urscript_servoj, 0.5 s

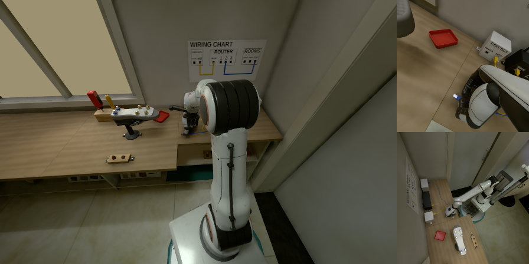R joints 12 16 108 -4 42 -2, 615 -66 790, -24 25 -94, 89 -34 -32, 0, tips 24 51 154, 25 83 157, 9 62 106, -14 57 94, -30 55 84. Torso joints 355. Base. Camera 15 121 1424, 64 -30 -71, -42 -91 0
servoj([0.2099, 0.2873, 1.8817, -0.0747, 0.7320, -0.0418])
rq_move(255)
set_thumb([0.024, 0.051, 0.154])
set_index([0.025, 0.083, 0.157])
set_middle([0.009, 0.062, 0.106])
set_ring([-0.014, 0.057, 0.094])
set_little([-0.030, 0.055, 0.084])
set_torso([0.355])
set_base([0.000, 0.000, 0.0000])

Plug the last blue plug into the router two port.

servoj([0.2090, 0.2774, 1.8989, -0.0718, 0.7234, -0.0396])
rq_move(253)
set_thumb([0.025, 0.050, 0.155])
set_index([0.026, 0.083, 0.157])
set_base([0.000, 0.000, 0.0004])
